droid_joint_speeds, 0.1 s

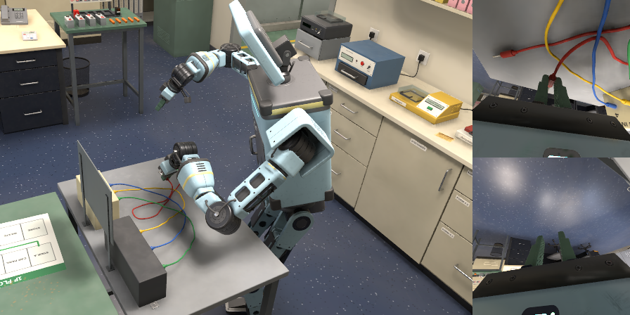R joints 94 74 -85 123 56 -81 75, 464 -398 177, 45 -22 -86, 40 92 -2, 29. L joints 56 20 -61 110 41 -79 16, 436 -19 64, 30 -43 -85, 81 58 0, 13. Torso joints 493. Base. Camera 480 1542 1196, -17 -82 -54, -99 13 11

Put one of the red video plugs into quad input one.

[0.00, 0.00, 0.00, 0.00, 0.00, 0.00, 0.00, 0.74, -0.08, 0.02, 0.11, 0.08, -0.38, -0.25, 0.61, 1.00, 0.000, 0.000, 0.000, 0.00]
